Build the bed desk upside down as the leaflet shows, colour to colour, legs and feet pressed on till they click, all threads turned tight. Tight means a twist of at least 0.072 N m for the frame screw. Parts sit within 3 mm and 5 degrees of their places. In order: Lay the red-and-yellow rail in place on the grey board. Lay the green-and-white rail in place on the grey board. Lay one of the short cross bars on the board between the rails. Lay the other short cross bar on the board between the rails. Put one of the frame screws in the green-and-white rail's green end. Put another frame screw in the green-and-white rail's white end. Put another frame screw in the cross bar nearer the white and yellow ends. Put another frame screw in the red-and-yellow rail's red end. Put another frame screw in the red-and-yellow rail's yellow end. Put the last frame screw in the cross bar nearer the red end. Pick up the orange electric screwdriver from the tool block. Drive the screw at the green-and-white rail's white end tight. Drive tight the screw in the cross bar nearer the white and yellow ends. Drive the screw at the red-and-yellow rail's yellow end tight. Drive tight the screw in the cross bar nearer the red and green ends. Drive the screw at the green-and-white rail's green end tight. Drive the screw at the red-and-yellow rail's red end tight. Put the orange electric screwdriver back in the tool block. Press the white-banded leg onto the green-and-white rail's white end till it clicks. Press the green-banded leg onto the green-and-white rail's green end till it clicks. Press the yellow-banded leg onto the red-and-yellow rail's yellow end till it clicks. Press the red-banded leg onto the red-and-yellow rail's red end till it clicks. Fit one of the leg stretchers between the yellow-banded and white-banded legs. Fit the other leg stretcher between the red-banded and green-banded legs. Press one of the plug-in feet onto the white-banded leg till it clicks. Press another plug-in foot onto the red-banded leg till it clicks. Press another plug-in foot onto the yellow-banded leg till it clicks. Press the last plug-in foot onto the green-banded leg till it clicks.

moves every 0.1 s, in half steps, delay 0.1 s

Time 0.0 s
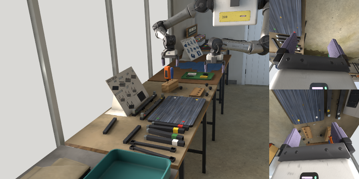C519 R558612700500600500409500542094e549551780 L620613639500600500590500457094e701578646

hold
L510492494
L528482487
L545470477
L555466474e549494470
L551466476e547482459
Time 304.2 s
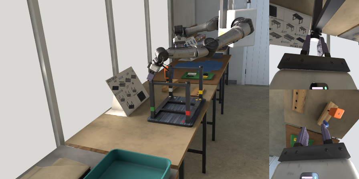C519 R590603784501597476400500495040e611575873 L515617639455588515469500405024e615576654

hold
L502496499
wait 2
L500498500500500500516
L500500500
hold
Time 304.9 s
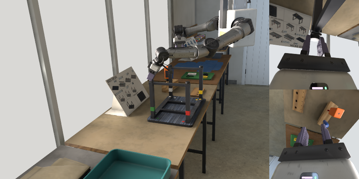C519 R590602784501597476400500495040e611575872 L516617639455588515469500405024e615576653

hold
hold
hold
hold
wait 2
L500468500500500500530
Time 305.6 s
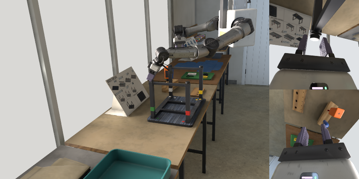C519 R590602784501597476400500495040e611575872 L516617639455588515469500405040e615576653

L500434500
L499404498
L500402500e499454487
L502414499e498456489
L502440499e499466494
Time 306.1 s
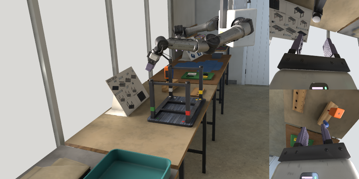C519 R590602784501597476400500495040e611575873 L516596639455588515469500405070e616567650

L501470502e497484499
hold
L498500501
hold
hold
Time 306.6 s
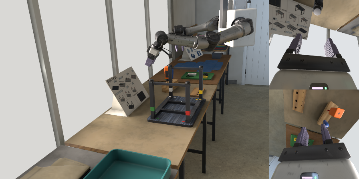C519 R590602784501597476400500495040e611575873 L516592639455588515469500405070e615565650

B501501499
B504507495
L500500500 B511520486
B518534475
B523545467
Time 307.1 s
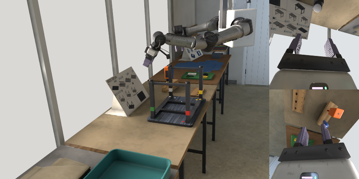C519 R588603782500597476400500498040e611575868 L508592639456588517465500406070e608565646

B526551463
B525553462
B522550464
B517542471
B511530480
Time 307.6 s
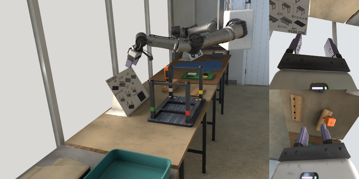C519 R579602769497597476401500511040e614575853 L482592637458588522454500411070e582565633

B505514490
hold
hold
hold
hold
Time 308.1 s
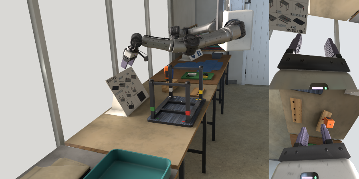C519 R579602768497597476401500513040e615575851 L480592638459588523452500412070e579565631

hold
hold
L524512501500496497472
L550524500500492494500
L577538498499488490500
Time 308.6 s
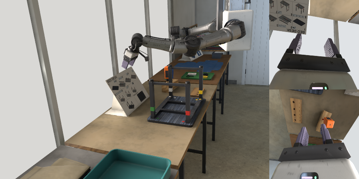C519 R578602768497597476401500513040e615575851 L484594638460589521455501411070e583570625

L592542501498488486500
L603546502495488478500
L605544500491486474500
L592538501488488473500
L575530499488492473500
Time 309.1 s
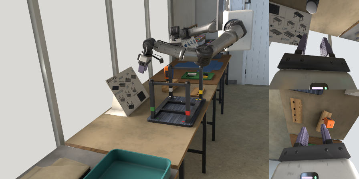C519 R579602768497597476401500513040e615575851 L508605638474596512466502406042e596580610

L554520499490496479500
L538514499493496482500
L526510499495498488500
L516506500496498493500
L507502499
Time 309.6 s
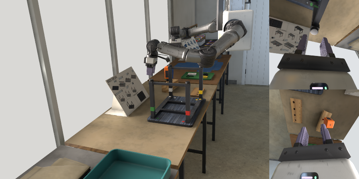C519 R579602768497597476401500513040e615575851 L518608638486599505469500405042e599580607

hold
hold
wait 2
L498524501e500502500
L494546502
L494554502
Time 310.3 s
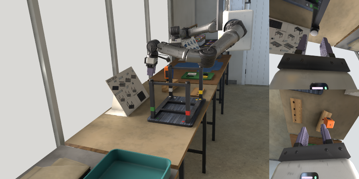C519 R578602767497597476401500513040e615575851 L518611638487599504469500405042e599581608

L495542504
L496526501
hold
hold
L500498500500500500460
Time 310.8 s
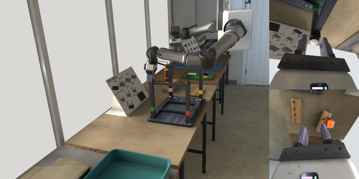C519 R579602768497597476401500513040e615575851 L517619639487599505469500405042e599584609

L500500500500500500460
L500500500500500500460
hold
L500500500500500500460
hold
hold
